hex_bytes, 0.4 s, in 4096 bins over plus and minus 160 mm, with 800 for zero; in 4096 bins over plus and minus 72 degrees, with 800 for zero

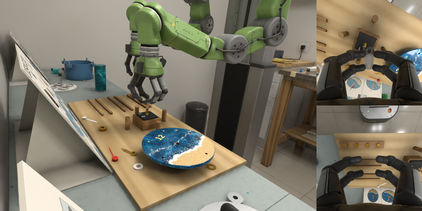R -78 204 890, 0 100 0, 56 0 -83, 27, tips 18 -22 131, 18 21 131, -18 21 131, -18 -21 131. L -24 234 660, 0 100 0, 81 0 -59, 15, tips 18 16 130, 18 -15 130, -18 -15 130, -18 15 130. Base. Camera 340, 2 35 94, 100 -6 0

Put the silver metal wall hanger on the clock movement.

800800800800800800C9C8008008008008008008008008008008008007816E88348078019FFFFF800800800800800800800800800800800800800800800
